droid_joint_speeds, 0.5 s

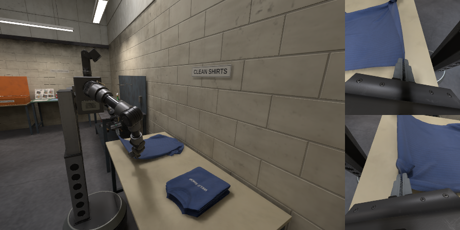R joints 58 58 -130 96 3 21 -168, 320 -282 79, 3 76 -65, 95 18 27, 3. L joints 41 58 -102 113 -13 0 -171, 284 181 111, 2 -76 -65, -95 19 -26, 3. Torso joints 937. Base. Camera 12 -1465 722, 48 85 -24, 87 -49 2

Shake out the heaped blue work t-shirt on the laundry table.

[-0.20, -0.09, -0.09, -0.02, 0.04, -0.20, -0.14, 1.00, 0.21, -0.36, -1.02, -0.24, 0.72, -0.09, -0.03, 0.95, 0.002, 0.000, 0.000, 0.000]
